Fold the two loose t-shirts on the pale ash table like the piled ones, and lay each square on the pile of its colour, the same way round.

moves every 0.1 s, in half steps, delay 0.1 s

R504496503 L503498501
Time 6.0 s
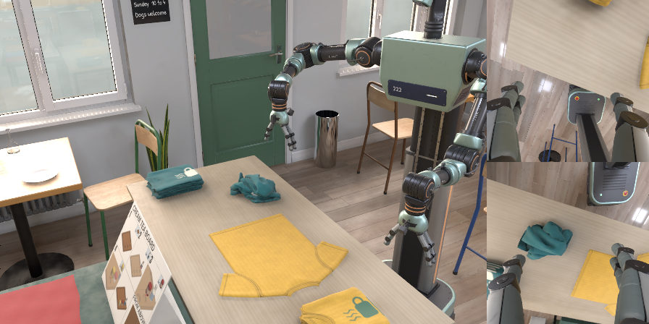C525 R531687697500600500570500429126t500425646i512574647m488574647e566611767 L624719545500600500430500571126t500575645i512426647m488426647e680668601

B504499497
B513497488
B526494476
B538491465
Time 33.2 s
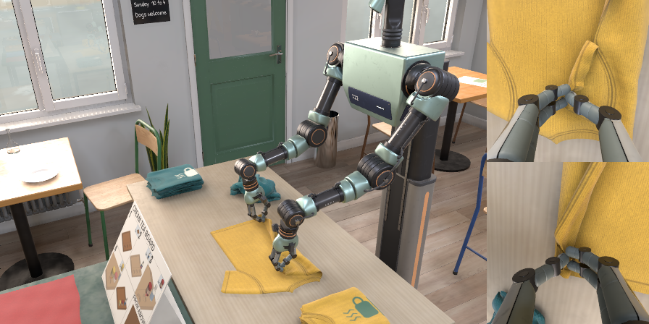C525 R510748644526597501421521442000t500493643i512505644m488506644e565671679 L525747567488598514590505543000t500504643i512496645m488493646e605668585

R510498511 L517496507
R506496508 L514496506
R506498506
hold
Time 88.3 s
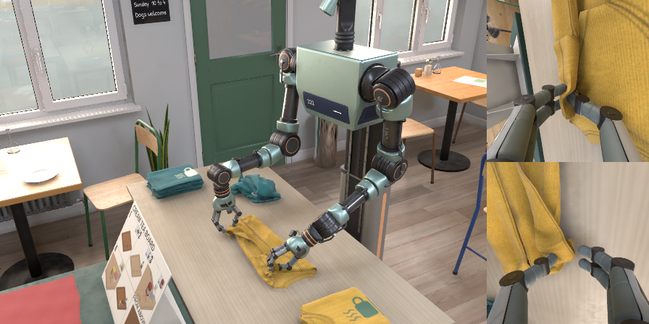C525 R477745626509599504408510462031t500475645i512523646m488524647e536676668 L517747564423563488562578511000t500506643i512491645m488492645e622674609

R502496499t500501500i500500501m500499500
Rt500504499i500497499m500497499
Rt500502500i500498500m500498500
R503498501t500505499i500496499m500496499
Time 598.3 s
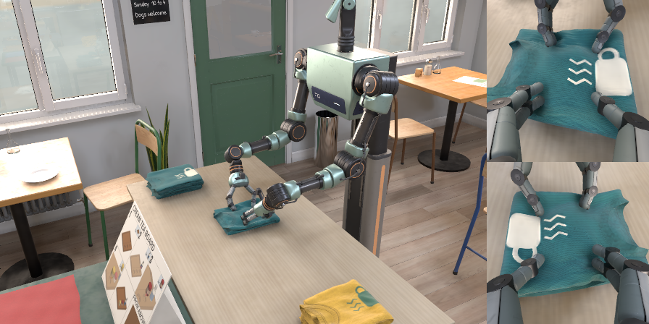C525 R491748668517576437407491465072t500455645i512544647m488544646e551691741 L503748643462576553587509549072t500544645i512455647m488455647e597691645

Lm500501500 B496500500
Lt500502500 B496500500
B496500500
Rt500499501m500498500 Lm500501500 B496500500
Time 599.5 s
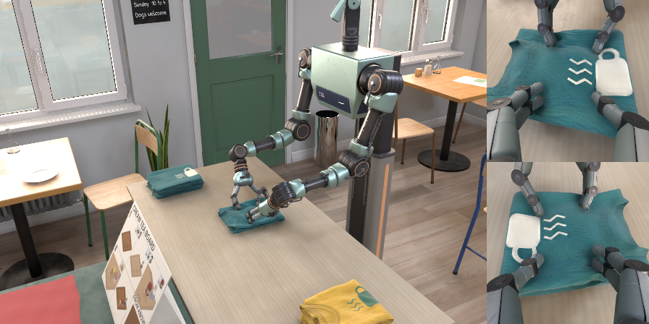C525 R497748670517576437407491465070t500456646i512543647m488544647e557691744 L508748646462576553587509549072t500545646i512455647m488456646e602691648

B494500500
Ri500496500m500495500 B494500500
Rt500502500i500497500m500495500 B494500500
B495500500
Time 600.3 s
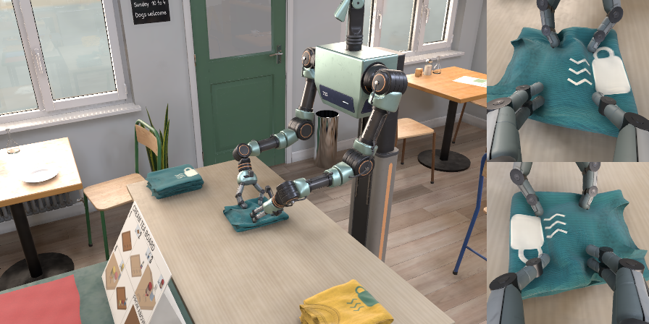C525 R501748672517576437407491465055t500464645i512535647m488537647e561691746 L512748648462576553587509549073t500546645i512455647m488456646e606691650

B495500500
B495501500
B496500500
B497500500
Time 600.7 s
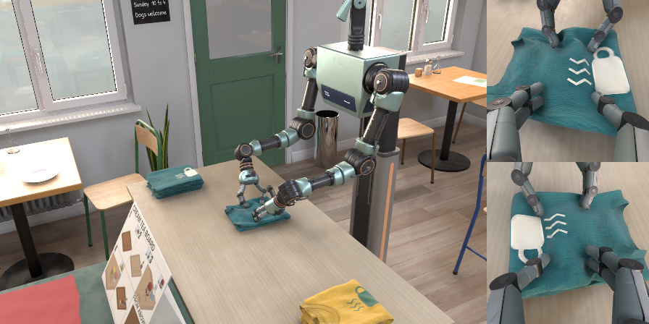C525 R503748673517576437407491465055t500464645i512535647m488537647e563691747 L514748648462576553587509549072t500545646i512455647m488456646e608691650

B497500500
B497500500
B497500500
hold
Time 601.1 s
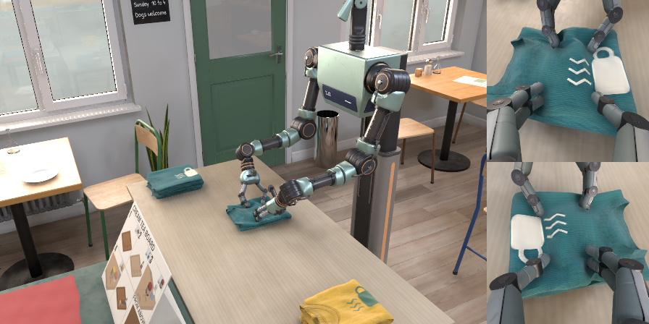C525 R504748674517576437407491465055t500464645i512535647m488537647e564691747 L515748649462576553587509549072t500545646i512455647m488456646e609691651

Lm500501501 B498500500
hold
Lt500501499
Lm500501500
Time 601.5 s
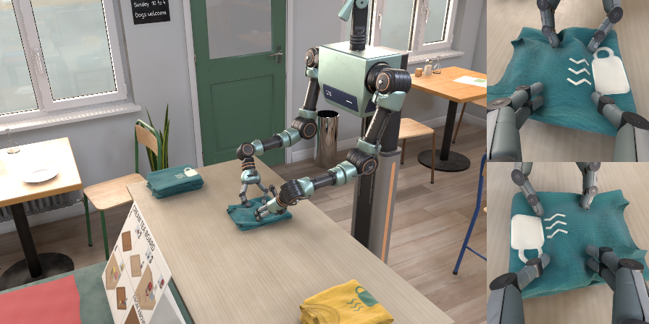C525 R504748674517576437407491465055t500464645i512535647m488537647e564691747 L516748649462576553587509549072t500545646i512455647m488456647e609691651

B496501500
Lt500502500 B485501500
B469501500
L509496504 B454501499
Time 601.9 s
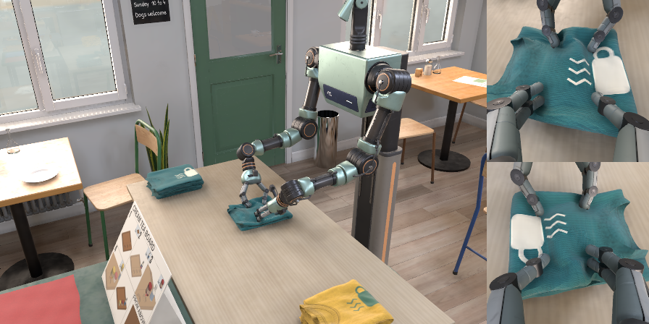C525 R506748675517576437407491465055t500464645i512535647m488538647e570691750 L518749650463576553587509549072t500545645i512455647m488456647e615691654

Lm500502499 B445501499
B440502500
B442502500
Lt500501501 B451502500
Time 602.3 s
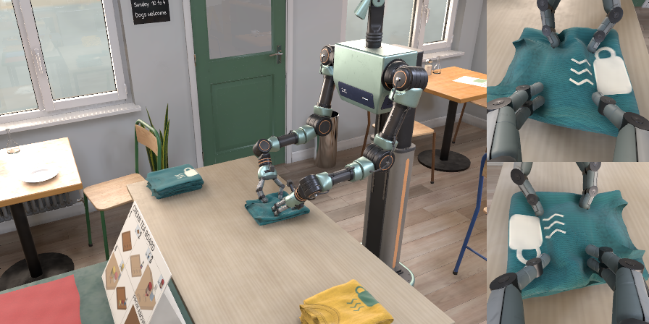C525 R526748684517576437407491465055t500464645i512535647m488537647e586692757 L538748659462576553587509548072t500546645i512455647m488457646e631691661

B463501500
Lm500499500 B477500500
hold
hold
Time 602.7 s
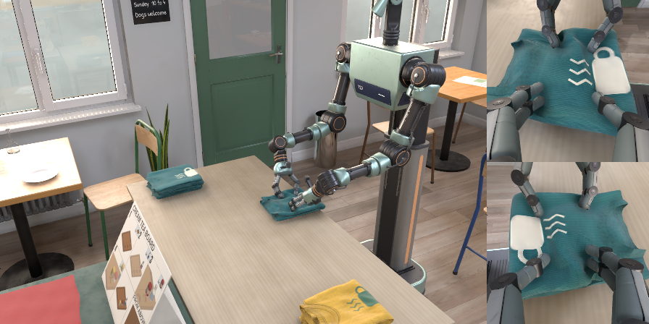C525 R542748691516576437407491465054t500464645i512535647m488536647e601691764 L553748666462576553587510549073t500546646i512455647m488457646e646691668

Lt500500499
Li500502500m500502500
Lt500494500i500504500m500505501
Ri500499500 Lt500493500i500506500m500506500
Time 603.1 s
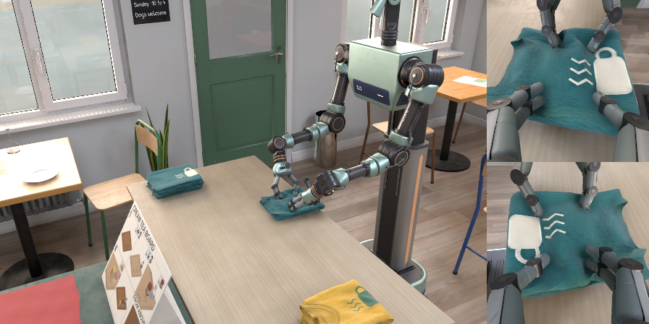C525 R540748690517576437407491465053t500464645i512535647m488534647e601691764 L552748666463576553587509548073t500547645i512456647m488457646e646691668

Li500504500
Li500503500
Li500503500m500503500
Li500502500
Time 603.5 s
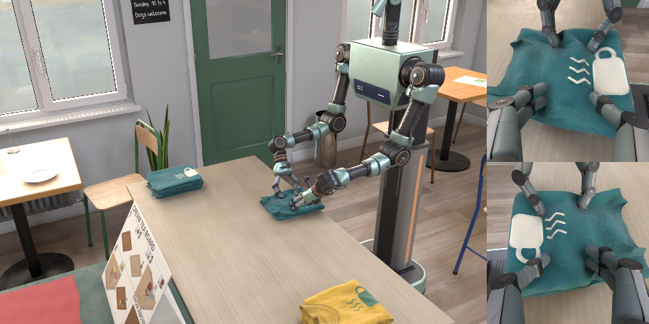C525 R541748691517576437407491465053t500464645i512534647m488536647e601691764 L552748666462576553587509548063t500541645i512461647m488461646e646691668

hold
Rm500499500
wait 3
R503498501 L503498501
R504498503t500499500i500501500m500500499 L505498502t500500501i500499500m500501500
R506498503t500497501i500504500m500502500 L506498503t500501500i500497500m500498500
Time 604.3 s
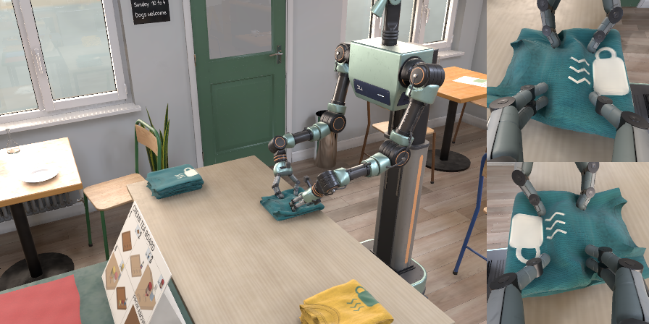C525 R541748691517576437407491465053t500464645i512534647m488535647e601691764 L552748666462576553587509548061t500541645i512462647m488462646e646691668

R506500503t500496500i500505500m500503500 L506500503t500503500i500495500m500495500
R508500503t500492500i500508500m500507500 L506500503t500504500i500495500m500494500
R508498503t500495500i500504500m500504500 L506500503t500504500i500496500m500495500
R508498503t500490500i500507500m500509500 L509498504t500506500i500496500m500494500
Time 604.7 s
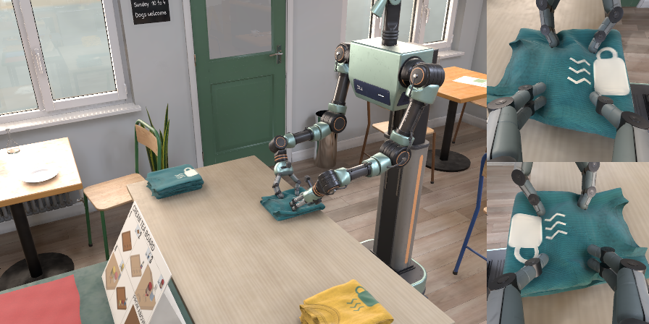C525 R542748691517576437407491465063t500459645i512540647m488540647e602692765 L553748667462576553587509548068t500543646i512458647m488458646e647691669

R506498503t500491500m500508500 L509498504t500506500m500495500
R506500503t500492500m500508500 L506498503m500496500
R506500503t500495500 L506500503t500504500m500497500
R506498503
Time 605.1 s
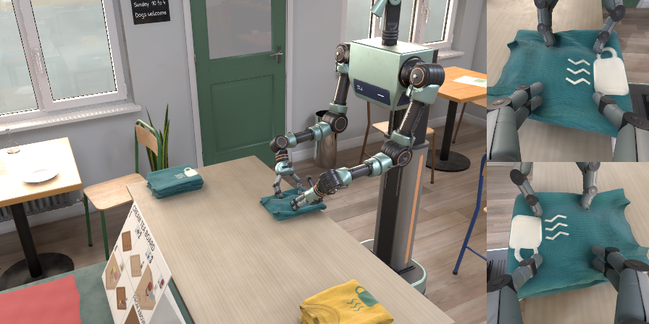C525 R543748692517576437407491465078t500451645i512545647m488548647e603692765 L555748667462576553587509549076t500547646i512455647m488453646e648692669

R505498502t500499500i500499500 L505498502
Rt500506500i500496500m500496500 L504498503t500501500m500500501
Rt500511500i500493500m500492500 Lt500498500i500502500m500502500
Rt500515499i500490499m500489500 Lt500493500i500505500m500506500
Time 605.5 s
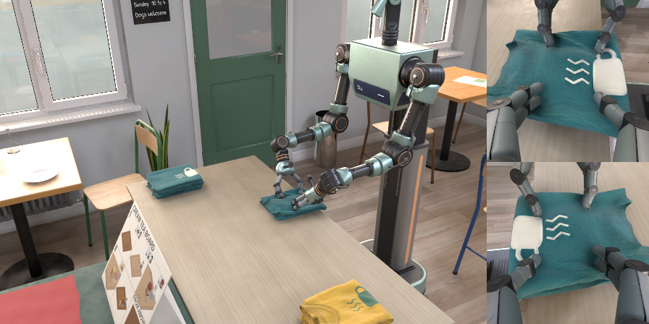C525 R544748692517576437407491465076t500452646i512543647m488548647e604692765 L555748667462576553587509549078t500548646i512455647m488452647e649692670

Rt500511499 Lt500490500i500508500m500508500
Rt500508499i500494499m500492499 Lt500490500m500508500
Ri500495500m500493500 Li500506500m500507500
Lt500495500i500505500m500506500
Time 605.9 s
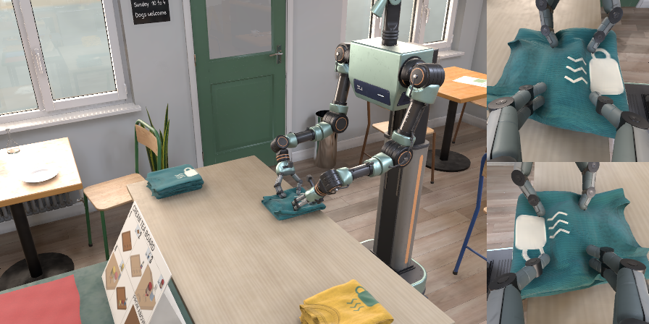C525 R544748692517576437407491465054t500465645i512534646m488539646e604692765 L555748668463576553587509548062t500539646i512462647m488458647e649692670

hold
Rt500501501m500497500 Li500503500m500504500
hold
Rt500500501
Li500501500
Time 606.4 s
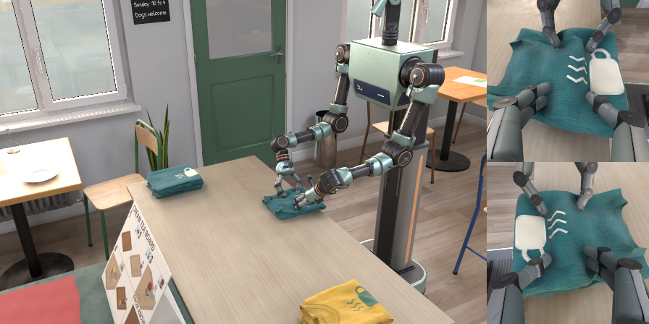C525 R544748692517576437407491465050t500466646i512532646m488536647e604692765 L555748667462576553587509548055t500536646i512466647m488462647e649692670

Rt500499500i500501501m500499500 Lt500500499i500499500m500501500
R504498503t500493500i500507501m500504500 Lt500505500i500494500m500497500
Rt500487500i500514501m500510500 Lt500511500i500488500m500491500
Rt500486500i500515500m500512500 Lt500512500i500487500m500490500
Rt500488500m500511500 Lt500511500m500490500
Rt500491499m500508499 Lt500508500
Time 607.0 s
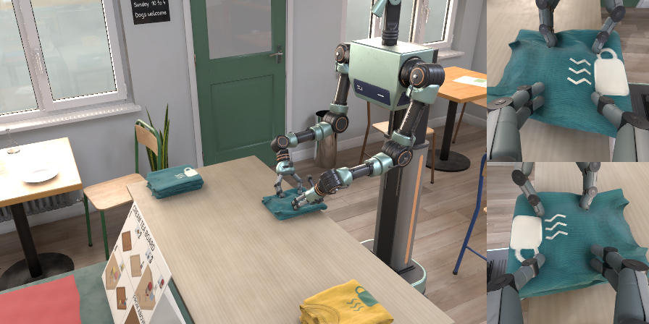C525 R544748692517576437407491465076t500453646i512546647m488546647e604692765 L555748667462576553587509548076t500547645i512454647m488454647e649692670

Rm500506500 L503500501t500506500m500495500
Rm500504500 Lm500497499
Rt500497500i500502500m500504500 Lt500504499i500498500m500497499
L503498501
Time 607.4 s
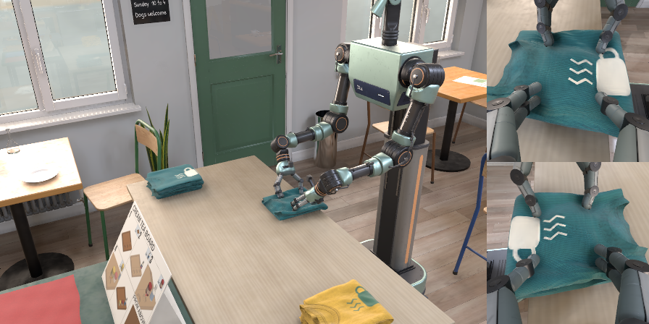C525 R544748692517576437407491465084t500448645i512548647m488551647e604692765 L555748667462576553587509549083t500551645i512452647m488450646e649692670

R503500501i500502500 Li500498500m500497500
Lm500499500
Rt500498500i500502500m500502500 L504498503t500503500i500498500
R503498501 Lm500501501
R505498502i500502500m500502500 Li500497500m500500501
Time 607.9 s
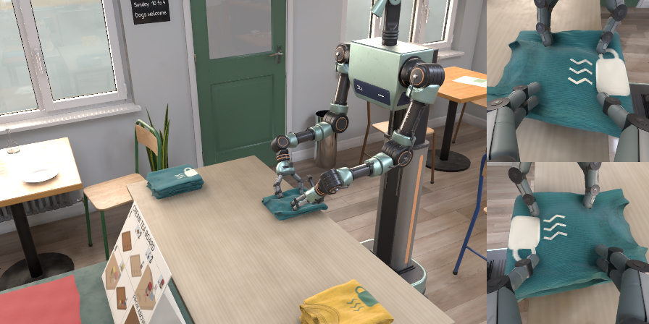C525 R544748692517576437407491465088t500446645i512550647m488553646e604692765 L556748668462576553587509549088t500554645i512450647m488448646e649692670

Ri500502500m500502500 L503500501i500498500
R503496501t500496500i500503500m500504500 L503496501t500504501i500497500m500498500
R503492501i500503500 L503492501
R503484501 L503484501i500498500
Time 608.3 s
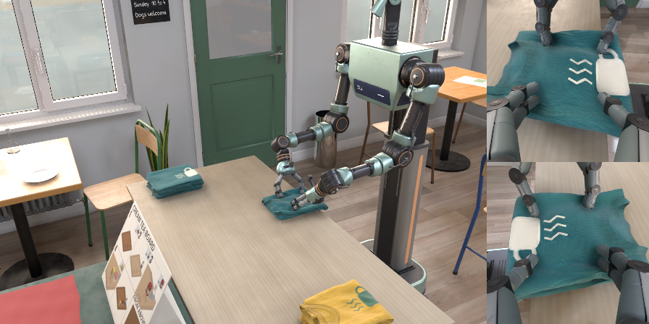C525 R544748692517576437407491465091t500445645i512552647m488554647e605692766 L556748668462576553587509549090t500555645i512448647m488448647e649692670

R503478501t500499501m500501500 L501478502t500501500
R500470500t500502500m500498500 L501470502t500499500
R500468500 L501466502t500497500
R500466500 L503466501
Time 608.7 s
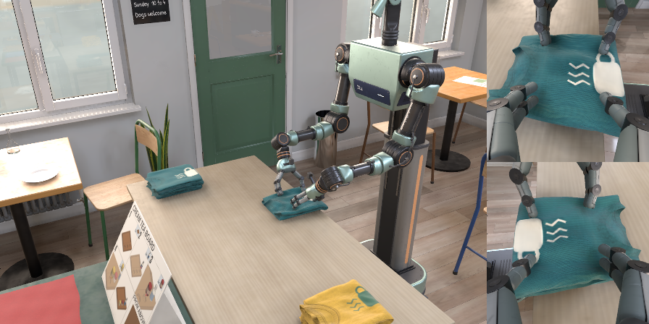C525 R544743692517576437407491465094t500443646i512554647m488556647e605692765 L556743668462576553587509549094t500558646i512447647m488446647e650692671

R503468501t500501500 L502468499
R503474501m500499500 L503476501
L501486502
L501496502
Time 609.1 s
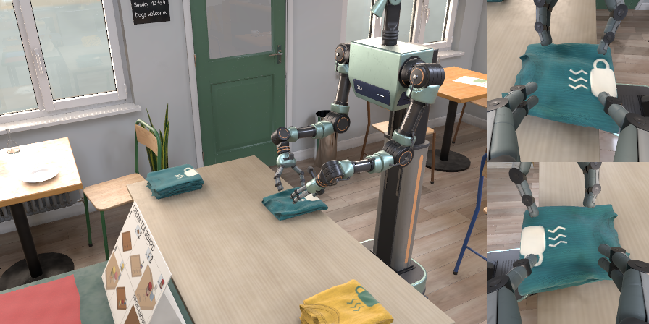C525 R545738692517576437407491465092t500444645i512554647m488555647e606693765 L556738668462576553587509549092t500556646i512447647m488446647e650692671

hold
hold
hold
R507494505493496504500t500498500i500502500m500502500 L508496503502504508500t500502500i500498500m500498500
R514492509486490507500 L515492503503510514500
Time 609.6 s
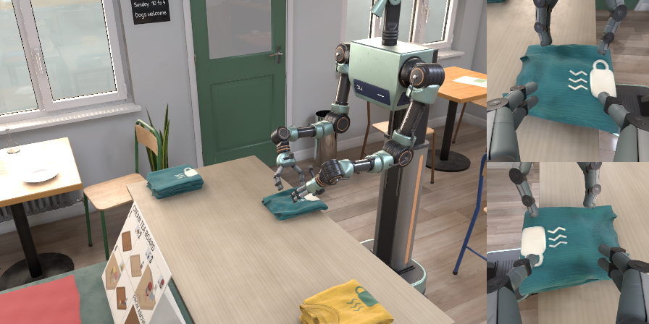C525 R544738692517576437407491465092t500445645i512554647m488554646e606693766 L556738668462576553587509548092t500556646i512446647m488446647e651692671

R518490513481486510500 L522490504504512520500i500498500
R519490515479486511500 L522490507503512523500
R522490516478486514500 L524490508502514526500
R524492515476488515500 L527490508503514528500
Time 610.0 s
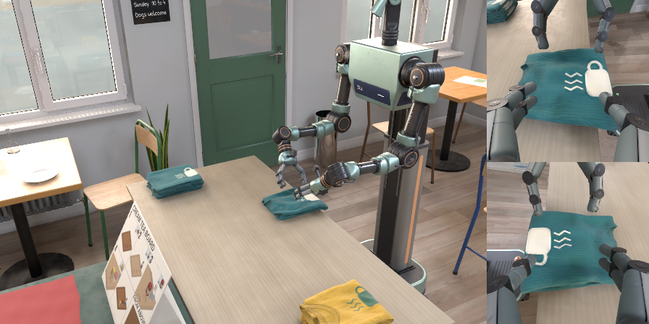C525 R548736695518568429412479458095t500443645i512555647m488556647e610694773 L560736669456569558589522541095t500557646i512445647m488445647e658694669

R525492516474488516500 L530490509502512530500
R527490517474490518500 L532492510502510530500
R531492520473492521500 L535492511502508533500
R534494521473494521500 L538494512500506534500
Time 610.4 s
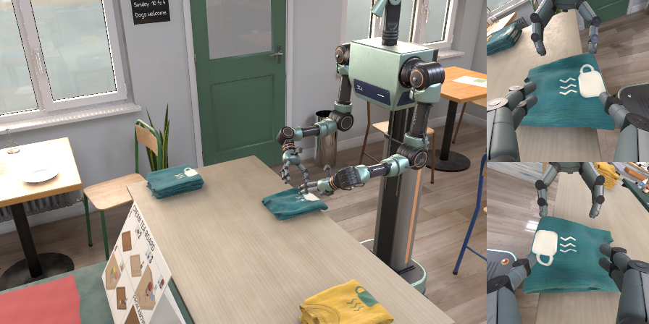C525 R553734698516556419419460457096t500443645i512555647m488556647e616695781 L565734671448557563585540534096t500557646i512445647m488445647e669695669

R534496521475496522500 L538496512498504535500
R536498522476498524500 L539500513497502533500
R539504522476500526500 L541502514495500534500
R538506521477504526500 L541504517494496532500
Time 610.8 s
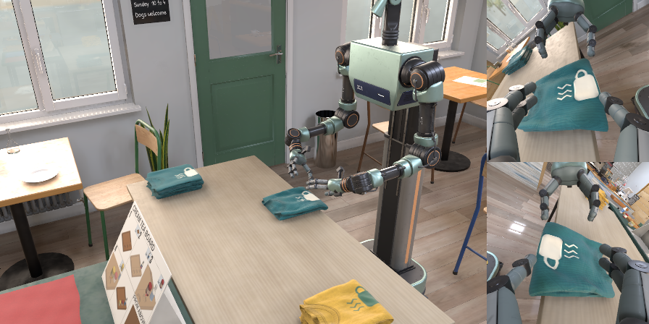C525 R560733702510543410428440464096t500443645i512555647m488556647e626694790 L573733673437544564574560531096t500557646i512445647m488445647e682694670

R537510519480506526500 L541510517492494531500
R537512519482508525500 L536514517491492530500
R533516516486510525500 L533518514490490528500
R528520515489512526500 L528520515488490524500
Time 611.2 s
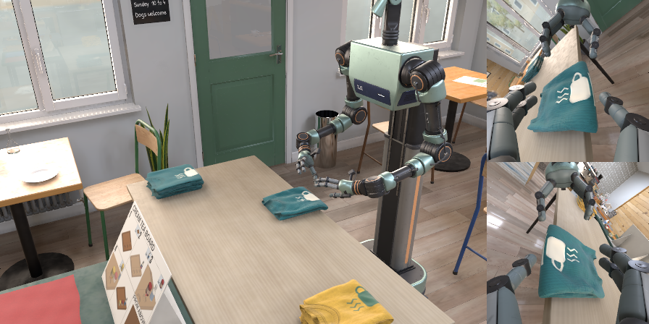C525 R567735706498531405440424476096t500443645i512555647m488556647e637691795 L580735676426533558557576530096t500557646i512445647m488445647e693691675

R523524510492514524500 L523522513486488521500
R520528508494516523500 L517526511485486519500
R514528504498516522500 L512528510483486516500
R510530502501514520500 L508530507484486513500
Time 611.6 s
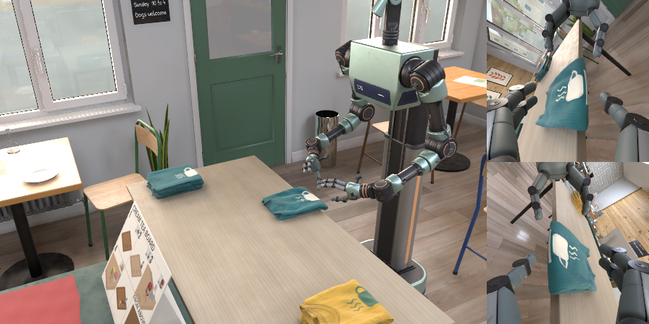C525 R571740707484525405452413486096t500443645i512555647m488556647e644689794 L585740678416526548543586527096t500557646i512445647m488445647e697689682

R509530500503514519500 L505530504483486511500
R505528497505514518500 L503530505484486508500
R504528498507514517500 L500528504485488506500
R504526498507512514500 L500526504487488505500
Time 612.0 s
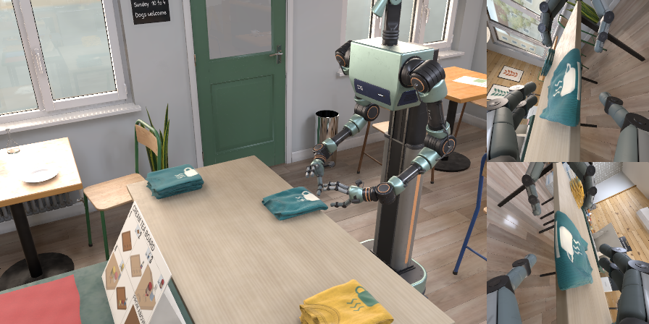C525 R572747707471524408463408488096t500443645i512555647m488556647e648688790 L585747679410525537534592520096t500557646i512445647m488445647e697689687

R504522498508510511500 L499522503488490502500
R501518497506508508500 L499520503488492499500
R500512500505506504500 L501510502493496499500
R500504500 L501504502
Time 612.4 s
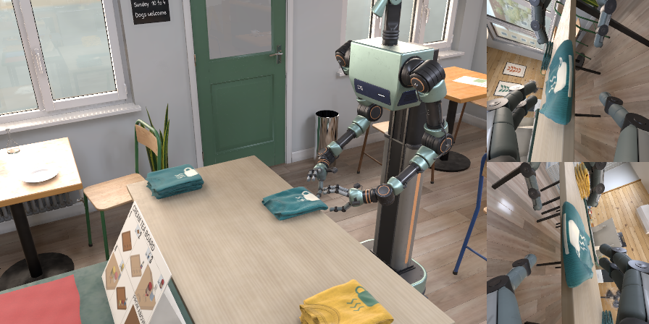C525 R572751707463526411469406486096t500443645i512555647m488556647e650687787 L585751679408526529531594514096t500557646i512445647m488445647e696688690

hold
hold
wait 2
L499498498
R497500499498500501500
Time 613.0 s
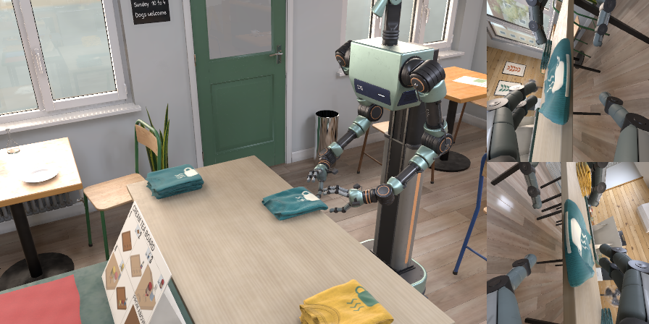C525 R572752707462527412469406485096t500443645i512555647m488556647e650687787 L585752679408527528531594514096t500557646i512445647m488445647e696688690

L497498499
hold
hold
hold
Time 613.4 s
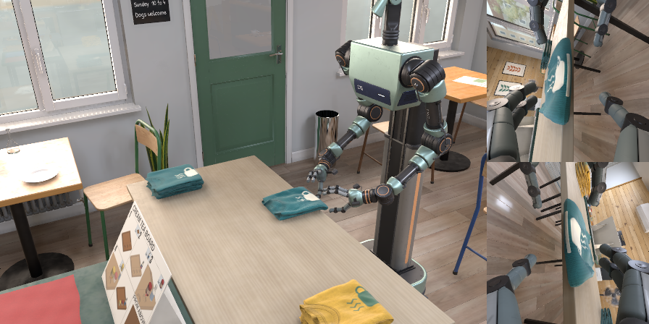C525 R572752707462526411469406486096t500443645i512555647m488556647e650688787 L585752679408527528531594514096t500557646i512445647m488445647e696688690

R488498495 L490500494
R477498490 L478500489
R467500484 L466500482
R461502482 L461502482500498500500t500499500
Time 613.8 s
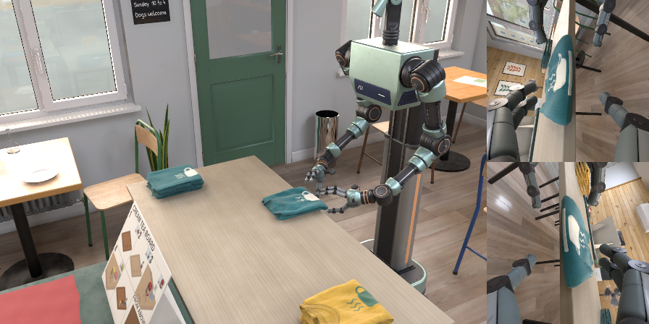C525 R568752705462526411469406486096t500443645i512555647m488556647e647689786 L581752677408526528531594514096t500557646i512445647m488445647e693690688

R458502481 L458500481
R460500480 L461500482500500500500
R467500484 L464500483
R470500486 L472500485
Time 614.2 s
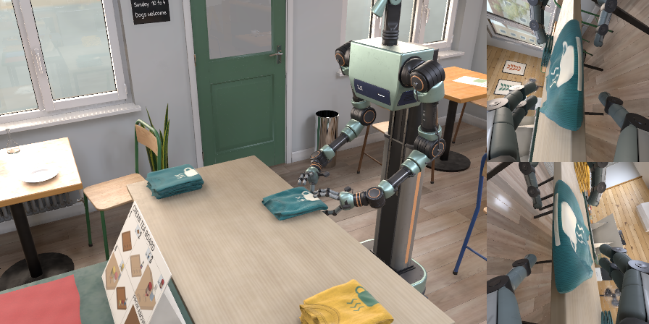C525 R560752701462526411469406486096t500443645i512555647m488556647e640692783 L572752673408526528531594514095t500556646i512445647m488445647e686692685

R483500493 L485500492
hold
L500498500
Rt500503500i500498500m500497500 Lt500498500i500502500m500502500
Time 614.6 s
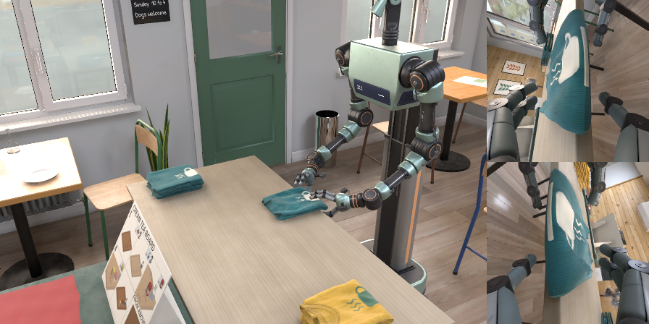C525 R557752700462526411469406486096t500443645i512555647m488556647e638692782 L570752672408526528531594514095t500556646i512445647m488445647e684693684

Rt500506500 L503498501t500495500i500503500m500503500
R503500501t500503500 L503500501t500498500i500502500m500502500
Rt500505500i500497500m500497500 Lt500494500i500504500m500504500
Rt500499500i500499500m500499500 Lt500501500i500501500m500501500
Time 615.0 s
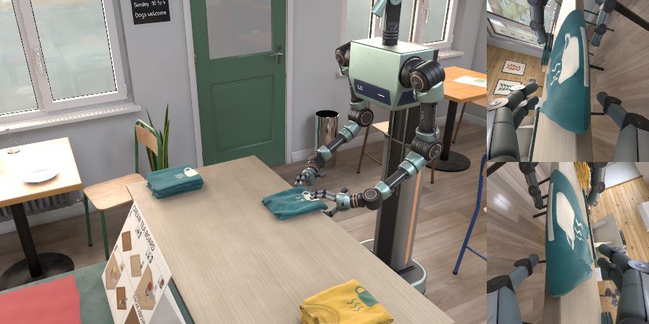C525 R557752700462526411469406486088t500448645i512553647m488553646e638692782 L570752672408526528531594514087t500552646i512448647m488448647e684693684

Rt500503500i500497500m500496500 Lt500496500i500504500m500504500
Rt500501500m500498500 Lt500500499i500501500m500501500
R503500501t500505500i500495500m500495500 L503500501t500496500i500504500m500505500
Rt500499500i500499500m500499500 Lt500501500i500500499m500500499
Rt500499500m500501500 Lm500499500
Rm500502500 Li500499500m500498500
Rt500501500i500499500m500498500 Lt500499500i500502500m500502500
